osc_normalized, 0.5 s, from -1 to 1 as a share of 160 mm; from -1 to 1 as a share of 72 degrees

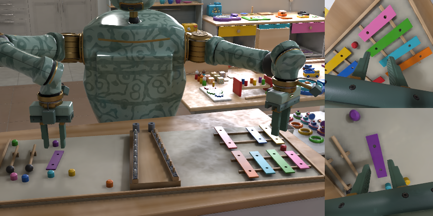R 560 -229 924, 0 1 -100, 6 100 1, 36. L 584 410 966, -2 -1 -100, 68 -73 -1, 36. Base. Camera 1719 7 1456, -94 6 -35, 6 100 0

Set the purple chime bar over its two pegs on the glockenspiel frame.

[0.000, 0.000, 0.000, 0.000, 0.000, 0.000, 0.35, 0.097, 0.254, -0.251, -0.008, 0.000, -0.420, 0.35, 0.000, 0.000, 0.000]
